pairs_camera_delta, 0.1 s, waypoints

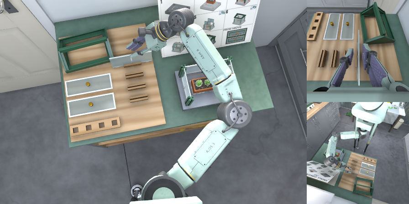R -78 -204 958, -70 29 66, -19 -96 21, 24. Base. Camera 1035, 1 -22 -98

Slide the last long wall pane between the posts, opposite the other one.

position x=-20 y=+4 z=+19 rotation rx=-0.2 ry=-0.1 rz=+0.1 | base forward=+0 left=+0 turn_left=+0.0
